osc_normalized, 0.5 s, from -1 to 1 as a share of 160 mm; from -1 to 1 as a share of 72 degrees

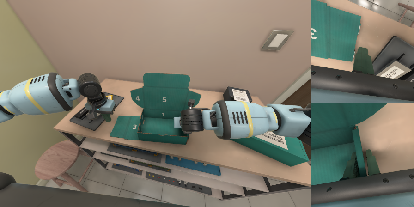R 516 -113 22, 53 -10 -84, 2 -99 12, 19. L 482 277 56, 2 0 -100, -1 100 0, 0. Base. Head 6 44. Camera 186 7 482, 71 7 -70, 10 -99 0

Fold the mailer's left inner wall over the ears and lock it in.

[0.000, 0.000, 0.000, 0.000, 0.000, 0.000, 0.65, 0.014, -0.016, -0.263, 0.001, 0.005, 0.001, 1.00, 0.000, 0.000, 0.000, 0.000, 0.000]
